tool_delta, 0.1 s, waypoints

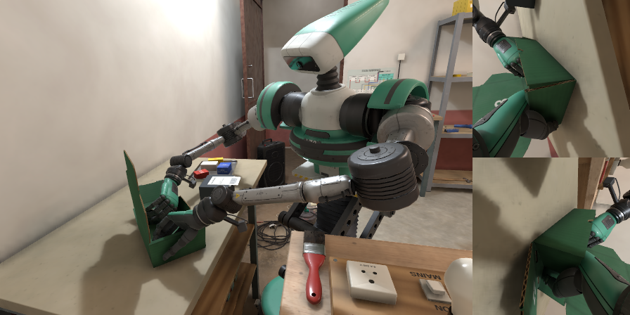R -303 432 733, -75 55 -36, 54 20 -82, 0, tips 20 44 122, 20 56 126, 5 50 125, -12 46 119, -28 49 109. L -207 428 551, -62 63 -46, 53 -10 -84, 7, tips 15 -40 124, 21 -63 124, 5 -60 125, -12 -61 121, -27 -61 109. Base. Camera 456, -2 31 95, 100 6 0

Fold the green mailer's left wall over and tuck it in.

R503501503500497500500t500530483i499477489m500488493r500500501l500500500 L503499504501497500493t501489496i500500500m500502499r500500500l500500500 B500500500
